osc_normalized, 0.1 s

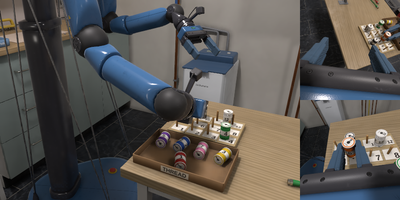R 471 -289 871, 35 84 -41, 92 -39 0, 27. L 510 -45 977, 54 -64 -54, -75 -66 3, 94. Base. Camera 398 -1051 1226, -9 91 -40, 100 9 0

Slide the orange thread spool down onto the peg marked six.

[0.001, -0.001, -0.017, 0.000, 0.000, 0.000, 1.00, 0.000, 0.000, 0.000, 0.000, 0.000, 0.000, -1.00, 0.000, 0.000, 0.000]
